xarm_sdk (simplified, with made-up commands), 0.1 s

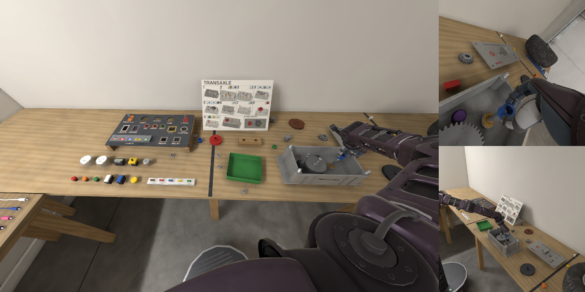R 304 -695 133, 0 0 -100, -11 -99 0, 21, tips 13 21 104, 20 55 105, 5 56 105, -8 36 47, -18 35 43. Base. Head -20 50. Camera 122 -31 671, 60 -22 -77, -34 -94 0
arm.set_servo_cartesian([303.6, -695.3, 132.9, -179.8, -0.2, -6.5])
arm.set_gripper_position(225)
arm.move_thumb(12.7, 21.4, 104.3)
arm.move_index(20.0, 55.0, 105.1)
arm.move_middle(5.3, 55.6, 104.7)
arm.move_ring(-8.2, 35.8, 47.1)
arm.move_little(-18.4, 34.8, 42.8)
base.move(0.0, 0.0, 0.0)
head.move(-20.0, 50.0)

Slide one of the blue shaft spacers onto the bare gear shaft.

arm.set_servo_cartesian([303.4, -694.5, 124.0, -179.8, -0.2, -6.4])
arm.set_gripper_position(72)
arm.move_thumb(13.8, 30.3, 102.4)
arm.move_index(19.1, 49.3, 103.5)
arm.move_middle(5.2, 53.1, 103.8)
arm.move_ring(-8.2, 35.8, 47.6)
arm.move_little(-18.1, 34.8, 42.8)
base.move(-0.1, 0.0, 0.0)
